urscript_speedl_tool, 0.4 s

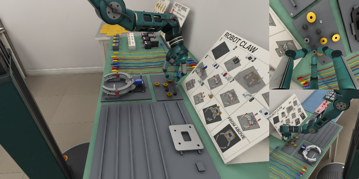R 183 398 652, 0 100 0, -56 0 83, 21, tips 0 -19 152, 16 10 153, -16 9 153. Base. Camera 446, -1 58 81, 100 2 0

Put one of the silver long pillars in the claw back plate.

speedl(in_tool([0.000, 0.000, 0.025, 0.00, 0.00, 0.00]), a=5)
rq_move(218)
set_thumb([0.000, 0.000, 0.000])
set_index([0.000, 0.000, 0.000])
set_middle([0.000, 0.000, 0.000])
set_base([0.000, 0.000, 0.000])
